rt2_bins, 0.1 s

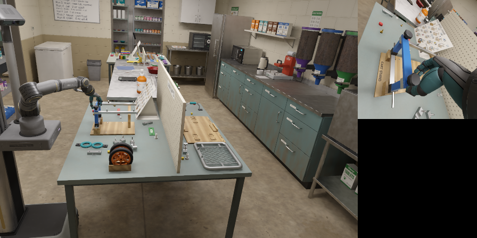R 418 127 208, 0 -1 -100, 64 77 -1, 39, tips 13 13 105, 18 65 105, 3 65 105. Base. Camera 634 -1554 831, 19 90 -38, 98 -18 8

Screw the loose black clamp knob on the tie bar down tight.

0 128 128 128 128 128 170 131 128 128 128 128 128 128 128 128 128 128 128 128
